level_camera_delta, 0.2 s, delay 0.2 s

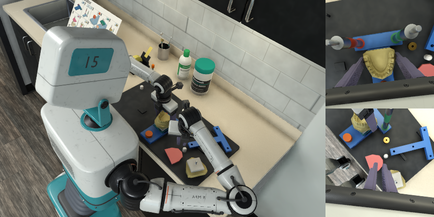R 161 935 697, 3 95 31, 100 -1 -9, 14. L 100 1008 880, 13 98 12, 68 0 -73, 90. Base. Camera 1073, 6 73 69, 100 -9 0

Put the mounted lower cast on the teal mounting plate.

R500500500 L499505500500500500492 B500500500
